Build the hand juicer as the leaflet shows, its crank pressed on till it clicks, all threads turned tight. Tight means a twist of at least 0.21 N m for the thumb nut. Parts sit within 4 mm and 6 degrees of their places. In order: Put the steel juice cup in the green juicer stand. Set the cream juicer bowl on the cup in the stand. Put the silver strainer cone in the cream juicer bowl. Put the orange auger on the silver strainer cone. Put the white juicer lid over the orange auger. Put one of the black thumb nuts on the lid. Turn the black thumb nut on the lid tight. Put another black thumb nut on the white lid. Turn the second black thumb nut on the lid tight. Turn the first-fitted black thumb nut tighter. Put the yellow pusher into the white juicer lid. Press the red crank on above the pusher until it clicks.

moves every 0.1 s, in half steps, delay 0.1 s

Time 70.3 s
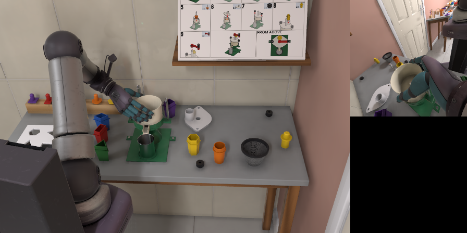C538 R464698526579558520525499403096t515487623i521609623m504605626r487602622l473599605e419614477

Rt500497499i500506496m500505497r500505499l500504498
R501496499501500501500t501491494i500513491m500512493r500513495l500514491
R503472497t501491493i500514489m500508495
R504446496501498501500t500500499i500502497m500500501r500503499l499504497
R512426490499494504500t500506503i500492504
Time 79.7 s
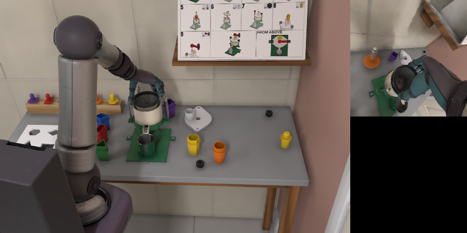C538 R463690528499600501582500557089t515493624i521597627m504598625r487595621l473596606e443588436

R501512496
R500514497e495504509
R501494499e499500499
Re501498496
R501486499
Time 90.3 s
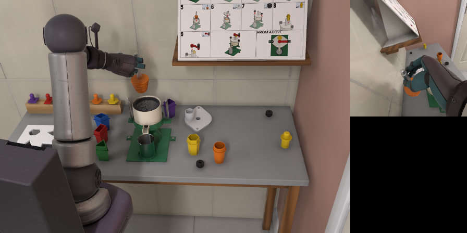C538 R457664547529557576593500464011t515533624i524559625m506559625r490542557l478541551e433590444

R533448401500486500500
R532474399500488500500
R531496406500490500500
R523514424500492500500
R517526445
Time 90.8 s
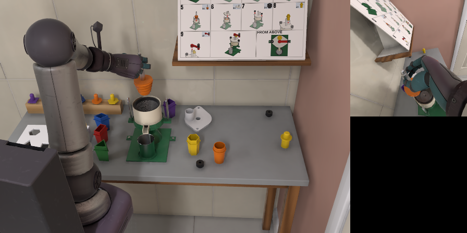C538 R463659529523557579596500472011t515533624i524559626m506559625r490542556l478541551e432584422

R508526467
R505518483
hold
hold
hold
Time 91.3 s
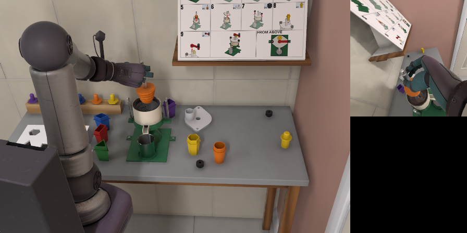C538 R464663525522557579596500473011t515533624i524559626m506559625r490542556l478541551e431584420

hold
R501512499499498501500
R501524499
R501536499
R501542499
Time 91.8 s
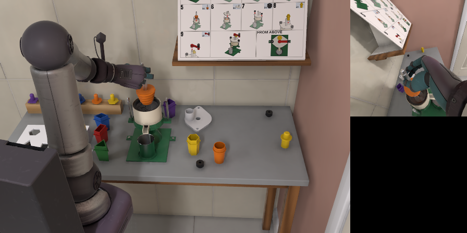C538 R464665525521558579596501473011t515533624i524559626m506559625r490542556l478541551e431584421

R501544499
R500544497
R500540497
R500534497
R500522497
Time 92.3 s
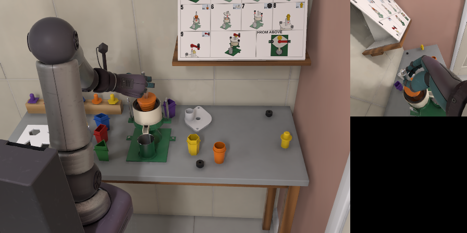C538 R464674525521558579596501473011t515533624i524559626m506559625r490542556l478541551e433585429

hold
hold
R501500496
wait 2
R503500497
R503504497497498500500
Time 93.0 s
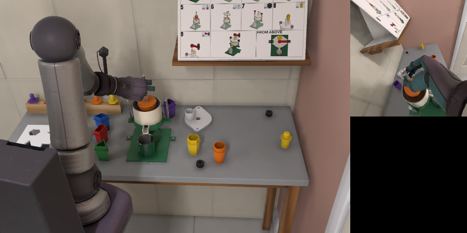C538 R464676525521558579596501473011t515533624i524559626m506559625r490542556l478541551e433585430

R503508497t504521492i498487495r500501499
R503510497
R500512497500500500500
R500512497
R500514497
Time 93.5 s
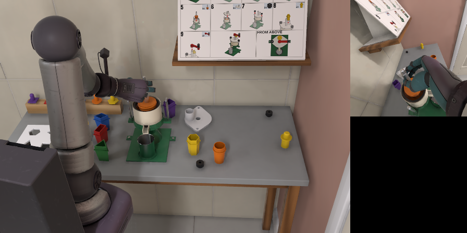C538 R464678525521559578597500474011t515533624i525559625m506559625r490543556l478541551e433586432

R500514497
R503512497
R501512499
R503512497
R500514497
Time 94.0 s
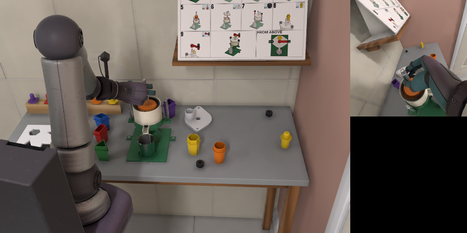C538 R464681525521559578597500474011t515533624i525559625m506559625r490543556l478541551e434586435

R500510497
R500506497
R500498497
hold
hold
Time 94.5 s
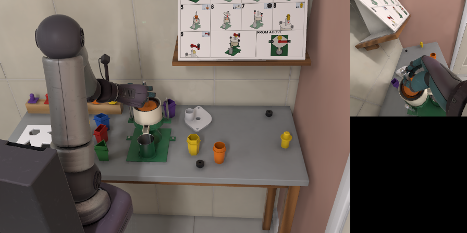C538 R464683525521559578597500474011t516533624i525559625m506559625r490543556l478541551e434587436

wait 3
Rt502516494i497490496m500493497
Rt500506499i499497499m500498499
Rt500499500i500501500m500501500
R503496494t500497500i501503500m500503500
R497484476t500496500i501505500m500505500
R494470456t500486499i501516499m500515500r500498504l500500503
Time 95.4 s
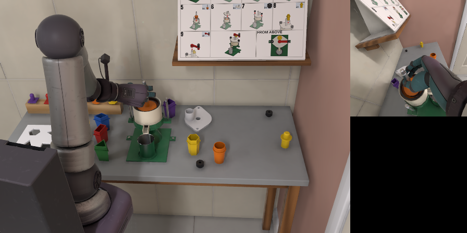C538 R464682525521559578597500474015t515530624i525561626m506560625r490543556l478541551e434587436

R494462438500496500500t500488500i499513500r500499504l500499503
R502462432500490500500t500493500m500509500r500498507l501498506
R524476441500480500500r500500504l500499504
R542492454500472500500t500496500i499505500m500505500r500500504l500500503
R554508471500468500500t500494500i500506500m500506500r500500502l500500502
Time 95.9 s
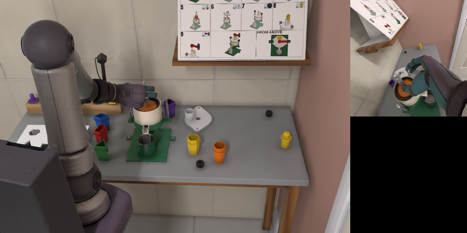C538 R464676515517559579598500479041t515519624i524575625m506574625r490541562l478540556e431584420

R559518483500466500500t500495500r500500502
R560524490500468500500
R561528493500468500500r500500501l501500501
R561530496499468499500r500499501
R560536503497468500500l501500501
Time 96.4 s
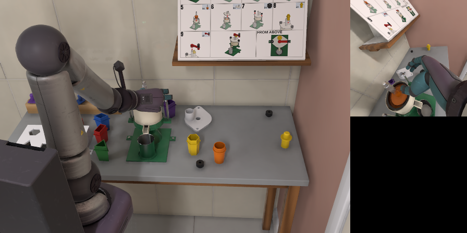C538 R475679512499558581600500501052t515514624i524580625m506580625r490541565l478539558e431583415

R561538510497468500500r500499501e561510552
R562540515499466501500e582514550
R566542522500466500500e601522546
R578554539501458501500e637540554
R592570559501450501500
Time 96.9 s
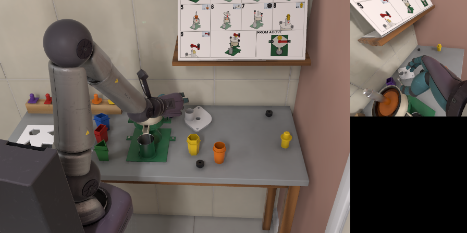C538 R486687514482559578597500523052t515513624i524580625m506580625r490540566l479539559e443585425

R599586579501442501500
R595598592504440501500
R583602597504440501500e669630564
R570602596504442501500e638638571
R557596586503448500500
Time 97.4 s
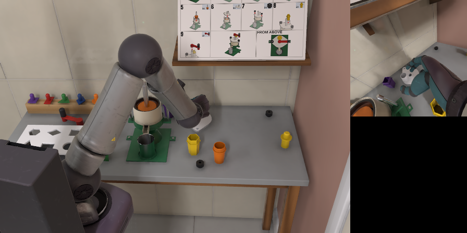C538 R505705531451557566580500560052t515513624i524580625m506580625r490540566l479539559e484608440

R546588577501454499500
R537572563500462497500
R529558551499470499500
R517538532499482499500
hold
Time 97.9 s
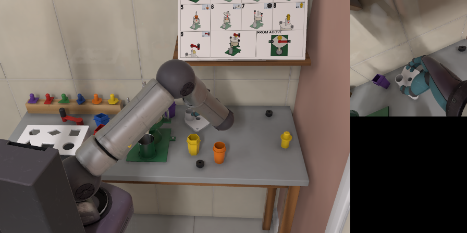C538 R513720544435557550561500579052t515513624i524580625m506580625r490540566l479539559e494626451

R500506506
hold
hold
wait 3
R496498499
hold
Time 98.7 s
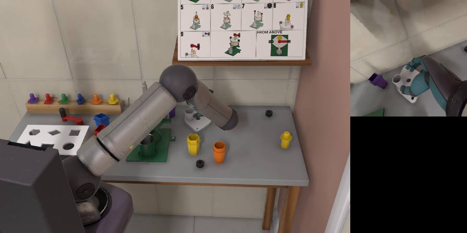C538 R514722546433557548558500581052t515513624i524580625m506580625r490540566l479539559e495630453

hold
hold
hold
R483510509500498500500
R470520518t500505500i500495500m500496500
R457532529
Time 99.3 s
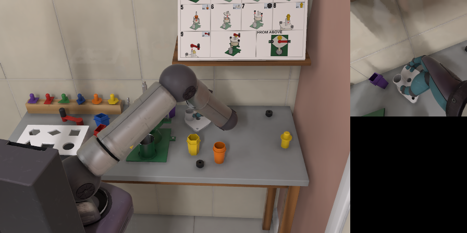C538 R513723547433557547558500582052t515513624i524580625m506580625r490540566l479539559e495630453

R453536531t500505500i500495500m500496500
R456534528t500504500i500495500m500496500
R464528522t500504500i500495500m500496500
R478516512501500499500i500495500m500496500
Rt500504500i500495500m500496500
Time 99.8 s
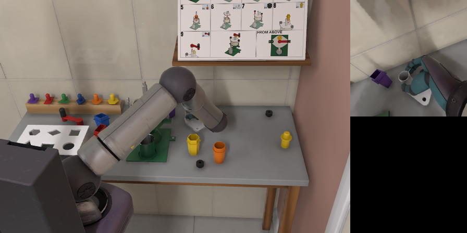C538 R505730552433557547557500582037t515520624i524572625m506573625r490540566l479539559e495634457

Rt500504500i500495500m500496500
Rt500499500i499500500m500496501
Rm500496501
Rt500510498i499494498m500497499r500500499
Rt501522495i499488497m500493497r500500497l500500497
Rt501522495
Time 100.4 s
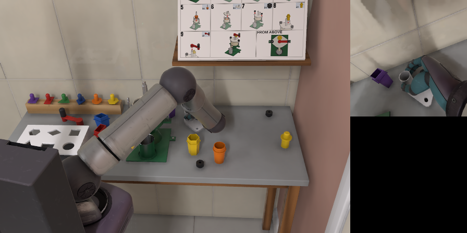C538 R504730553433557547557500582033t516520624i523570625m506569626r490540566l479539559e495635458

Rt501520495r500500497
Rm500493497r500500497l501501498
R500486497500502500500l501501498
R501466496500504500500r500500497l501501498
R506440487500514500500r500500497l500500498e489448471
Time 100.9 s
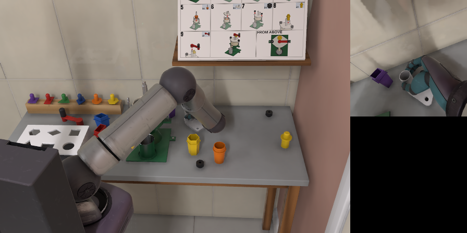C538 R504730553433557547558500582031t515523624i524569625m506569625r490540561l479540555e494634458

R511418473500526500500
R511408456500538500500t503520495i499488497m499492497r500501497l500500498
R507408442500546500500t503523494i498486497m499491497l500501498
R497414432499550499500t503525492i498485496m500489496
R485418421499550499500t503526492m500489496r500501499l500501499
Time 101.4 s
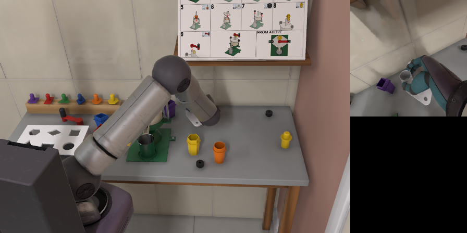C538 R507714547445557561574500567030t515524624i524569626m506569625r490541557l478541552e488616446

R470420414500552500500i498484496
R460420407500552500500r500502499
R450418406501552501500
R444414404501554501500
R445410406503554500500
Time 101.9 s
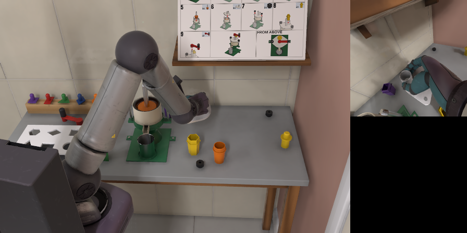C538 R501698530470557576593500537030t515524624i524569626m506568624r490543556l478542551e464595438

R446404413501554499500
R454406426501550499500
R461412445501546501500
R468422460503540503500
R469428477503536503500
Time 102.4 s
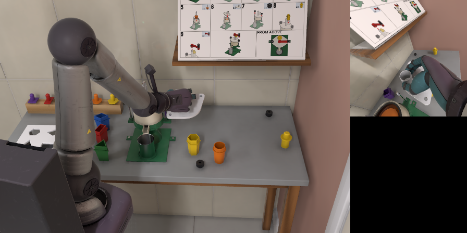C538 R493680515498557582600499503030t515524624i524569626m506568624r490543556l478542551e437584422

R470432492501536501500t504526492i498484495
R466436502500536500500
R455438516499538501500
R438438533499544501500
R419442553499548501500
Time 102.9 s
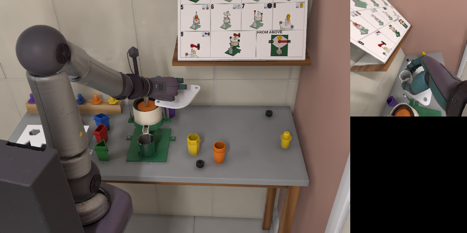C538 R488668514517556581598499480030t516524624i524569626m506568624r490543556l478542551e431583414

R403450568497548503500
R399466576497546503500
R403480574497540503500
R421498560499530501500e491522605
R441512547499522501500e487522586
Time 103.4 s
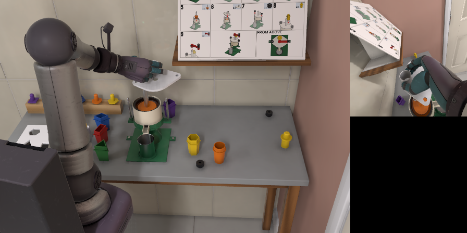C538 R470658528542557570586499449030t516523624i524569626m506568624r490543556l478542551e432586433

R464516527
hold
R494504503
hold
hold
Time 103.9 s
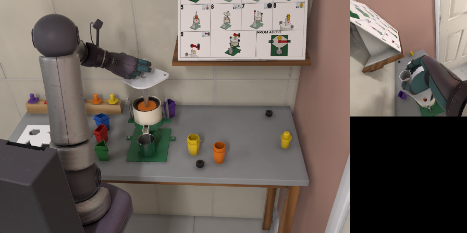C538 R464660533547557567582499443030t516523624i524569626m506568624r490543556l478542551e430588440

hold
hold
R504500498
R506500497
hold
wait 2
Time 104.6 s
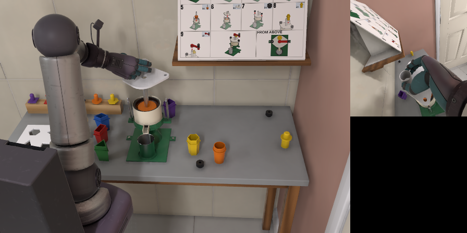C538 R464661533547558567582500443030t516523624i524569626m506568624r490543556l478542551e430588440

hold
R501500499497502503500
R501502499490504508500
R503506500482506511500
R504508501479506514500m500491497
R504510501481506512500
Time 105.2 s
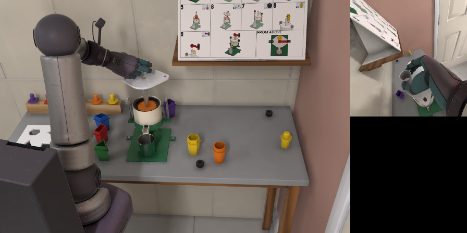C538 R464662533546564561581499441030t516523624i524569626m506568624r490543556l478542551e431588441

R503510500
R501512499493502505500
R500512497
R501512496
R501512496
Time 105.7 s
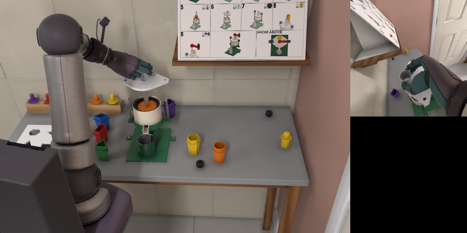C538 R464664534544569557580499439030t516524624i524569626m506568625r490543556l478542551e431589443

R503512497
R501512499
R501512499
R500514497
R500514497
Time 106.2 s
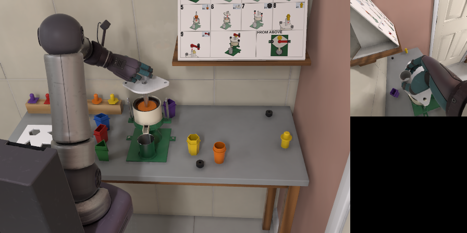C538 R464668534544569557580499439030t516524624i524569626m506568625r490543556l478542551e431590445

R501514496
R503510497
hold
hold
hold
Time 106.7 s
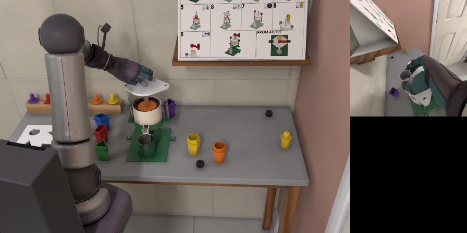C538 R464670533544569557580499439030t516524624i524569626m506568625r490543556l478542551e431590446

R500500497
R500510497
R500522497
R501534499
R501540499
R501538499
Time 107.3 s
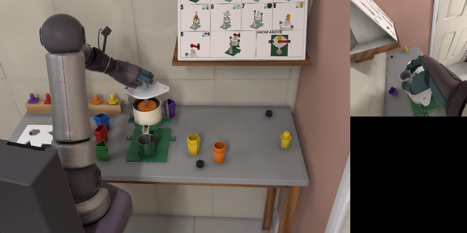C538 R464674534544569557580499439030t516524624i524569626m506568625r490543556l478542551e431591449

R501532496
R501520496
hold
hold
hold
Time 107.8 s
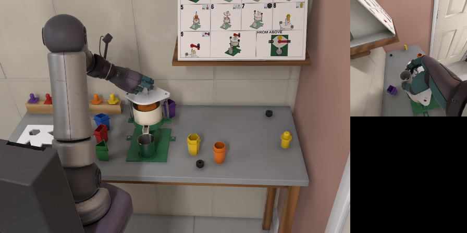C538 R464679533544569557580499439030t516524624i524569626m506568625r490543556l478542551e431592451

hold
R501502499499500501500
R501506499
R501510499497500503500
R501510499
R501512499
R501512499
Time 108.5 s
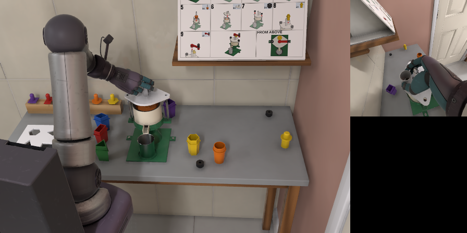C538 R464680534544571556580499439030t516524624i524569626m506568625r490543556l478542551e432593452

R501512499
R501512499
R501512496
R501514496
R501512496
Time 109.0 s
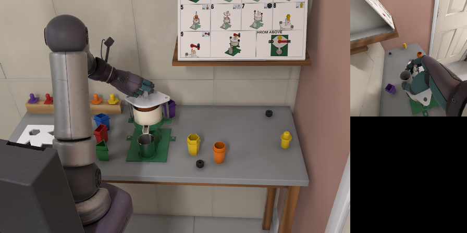C538 R464683534543571556580499440030t516524624i524569626m506568625r490543556l478542551e432594453

R501512499
R501512499
R501512499
R501514496
R501514496
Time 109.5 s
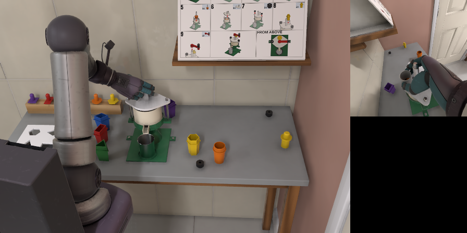C538 R464686534543571556580499439030t516524624i524569626m506568625r490543556l478542551e431595455

R501510499
R501506499
R501498499
hold
hold
hold
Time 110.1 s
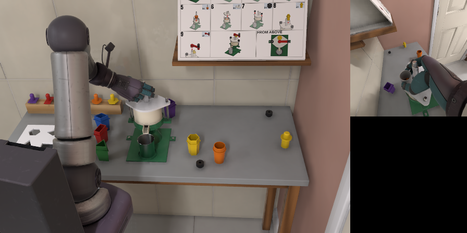C538 R464687534543571556580499439030t516524624i524569626m506568625r490543556l478542551e431595456

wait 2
Rt502518496i498489497m500494498
Rt500504499i500497499m500499499
Rt500498500i500501500m500502500
R501494499t500497500i500504500m500504500
R503472497t500494500i500507500m500507500r500500501l500500501
R504446496t500490500i500512500m500510501r500500503l501498503
R511430491499500501500t499493500i500509500r500499503l500499503
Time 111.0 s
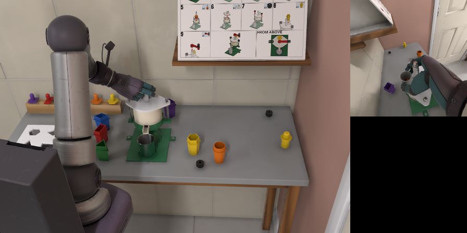C538 R464685534543571556580499440041t516518624i524575626m506574625r490543556l478542552e432595455

R522428485t499502500i500498500m500499500r500498506l500498505
R543440474493500505500r499499504l500499504
R565458462490502508500t500505500r499500504l500500503
R582482448485502511500t500503500m500498500r500500502l501500502
R590504436481502515500r500500502
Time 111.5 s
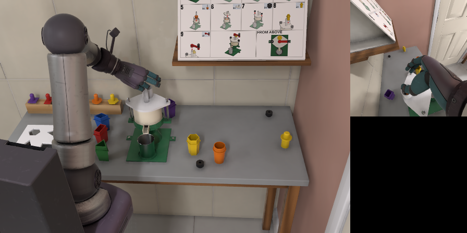C538 R473674528541575552579499439041t515518624i524575626m506575625r490541563l478540558e434589444

R586532427477502520500r500500502
R575556417471502523500r500500502l500500501
R564576412469502526500
R554590408467502527500r500499501
R549596404467500527500
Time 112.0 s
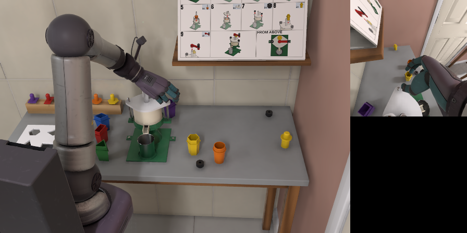C538 R487685512529589536579499438040t515519624i524575626m506574625r490541566l478539559e439588439

R548598403467500527500
R548598406469498526500
R549600407470498524500
R550602413471498523500
R548604417474498520500
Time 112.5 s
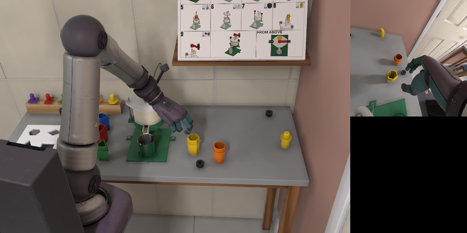C538 R495704495514597518580500439040t515519624i524575626m506574625r490540566l478539559e445590442

R545600424475498518500
R539590433480498517500
R533576446484500512500
R526560456488500510500
R517540472492500506500
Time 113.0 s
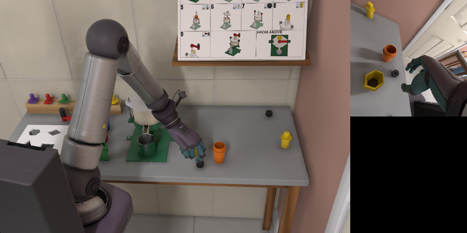C538 R504723480502600502580500440040t515519624i524575626m506574625r490540566l478539559e457598452

hold
R503506494
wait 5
R499498499
hold
hold
R509500514
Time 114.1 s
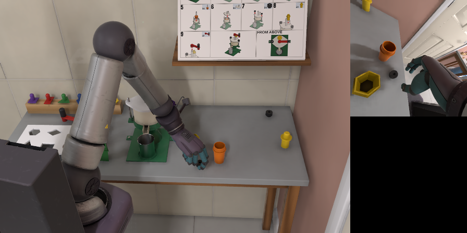C538 R505726479500600500580500440040t515519624i524575626m506574625r490540566l478539559e459599453

R520502526
R526506534
R524512533t500505500i500494500m500495500
R518524525
R512534516t500505500i500494500
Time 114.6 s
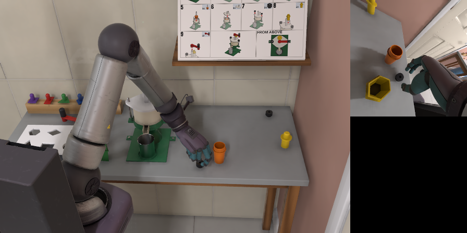C538 R509728484500600500580500440033t515523624i524571626m506571625r490540566l478539559e462602456

R508538510t500504500i500494500m500495500
R504536504t500504500i500494500
R501524501t500504500i500494500m500495500
Rt500505500i500494500m500495500
Rt500499500i499499500m500495500
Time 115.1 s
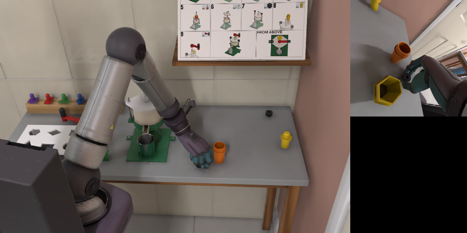C538 R510734486500600500580500440022t515527625i524563626m506565625r490540566l478539559e464607460

Rt500506499i499497499m500499500
Rt501512497i499495498m500498498r500500497l501500498
Rt501517495i499493497m500496497
Rr500500497l501500497
R500500497t502515496i498491498m499493498r500500497
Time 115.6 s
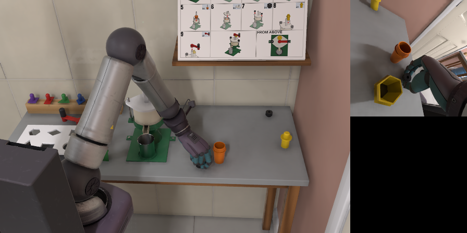C538 R510734486500600500580500440020t515529624i524563625m507565625r490540563l479539557e464607461

Rr500500497l501500498
Rr500500497l500500498
R497490497e491494498
R492470500500498500500i499491497r500501497l500500498e482482487
R478444507500492500500e470464470
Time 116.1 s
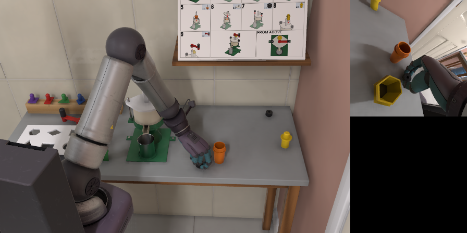C538 R509733486500600500580500440020t515528624i524562626m506564625r490540560l479540554e463606460

R461420513500484500500r500501497l500501498e457450453
R440406521501476501500e445440442
R422398526500470500500
R411398533500466500500r500501499l500501499
R403400536500462500500
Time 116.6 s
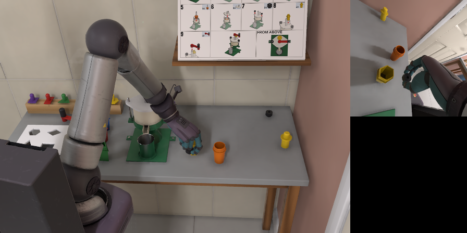C538 R498715490500600500589500454020t515528624i524562626m506564625r490541557l478541552e452595449

R398404537500458500500
R396408540500454500500r499501499l500501499
R392412542500452500500
R390416543501450501500
R389418542501452501500
